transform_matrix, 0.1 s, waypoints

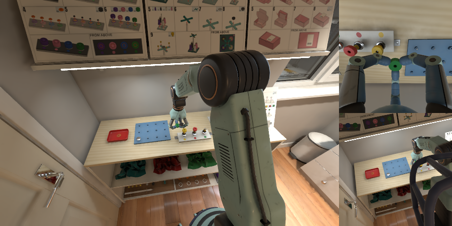R 484 -82 101, 0 -1 -100, 73 68 0, 22, tips 0 -20 132, 17 8 132, -16 9 131. Base. Head -25 42. Camera 48 175 666, 67 -31 -67, -42 -91 0
matrix: -0.681 0.732 0.003 0.484 0.732 0.681 -0.007 -0.082 -0.007 -0.003 -1.000 0.101; gripper: 0.022; thumb: 0.000 -0.020 0.132; index: 0.017 0.008 0.132; middle: -0.016 0.009 0.131
base: 0.000 0.000 0.000
head: -0.435 0.732

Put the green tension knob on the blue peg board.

matrix: -0.682 0.732 0.004 0.501 0.732 0.682 0.000 -0.038 -0.003 0.003 -1.000 0.091; gripper: 0.008; thumb: 0.000 -0.017 0.131; index: 0.011 0.006 0.129; middle: -0.011 0.007 0.129
base: 0.000 0.001 0.001
head: -0.429 0.732
